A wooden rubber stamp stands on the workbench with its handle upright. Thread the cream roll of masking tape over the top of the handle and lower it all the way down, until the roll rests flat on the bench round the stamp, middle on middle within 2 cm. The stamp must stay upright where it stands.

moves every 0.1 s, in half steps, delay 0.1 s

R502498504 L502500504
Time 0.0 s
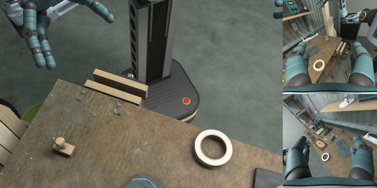C561 R468592332558533425420540455112t519434631i519566631m481566631r481434631e419645395 L582622366405525484487514598112t519566631i519434631m481434631r481566631e630656435

Rt500498499i500503499m500503499r500497499
Rt500490495i500511495m500511495r500489495
Rt500480489i500520489m500520489r500480489
Rt500476484i500524484m500524484r500476484
Rt500482487i500519486m500519486r500481486
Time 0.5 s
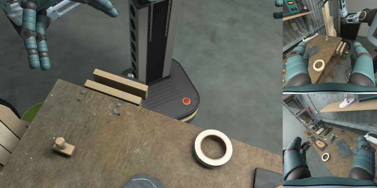C561 R468592332558533425420540455112t519415621i519583622m481583622r481417622e419645395 L582622366405525484487513598112t519566631i519434631m481434631r481566631e630656435

hold
hold
Rt500499499
hold
Re504504494
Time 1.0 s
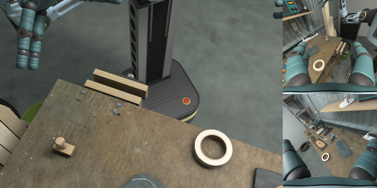C561 R468592332558533425420540455112t519406613i519594613m481594613r481406613e419645395 L582622366405525484487513598112t519566631i519434631m481434631r481566631e630656435

Re513508483
Re522512471
Re526514468
R504500502t500511507i500490507m500490507r500510507e526512470
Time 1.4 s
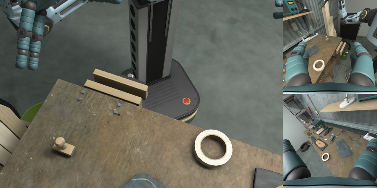C561 R468592332558532425420540455112t519405613i519594613m481594613r481406613e422647391 L582622366405525484487513598112t519566631i519434631m481434631r481566631e630656435

R510506503500500502500t500514508i500487508m500487508r500513508e520510479
R522516502502498504500t500512507 L500498504
R538530501504498506500i500495502m500495502r500505502
R554544500505496508500t500503503i500496503m500496503r500504503
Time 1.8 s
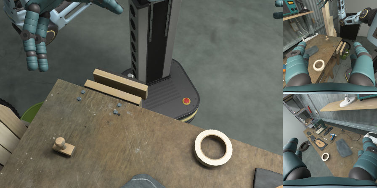C561 R471594332558534426420539455112t519420622i519582621m481582621r481418621e425649389 L582622366405525484487513598112t519566631i519434631m481434631r481566631e630656435

R572562497509496513500t500504502i500495503m500495503r500505503
R587576494511494517500t500502502i500498502m500498502r500502502
R595584495513492519500i500498501m500498501r500502501
R597588495515492521500t500499500
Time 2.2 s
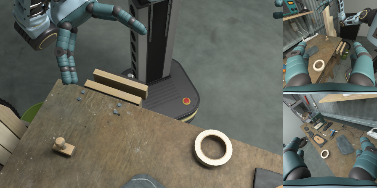C561 R485607330556544430418535455112t519422624i519579623m481579623r481421623e425650389 L582622366405525484487513598112t519566631i519434631m481434631r481566631e630656435

R599588495516490523500
R599590495516490525500e484440497
R597590495518490525500e493430485
R593594493518490525500
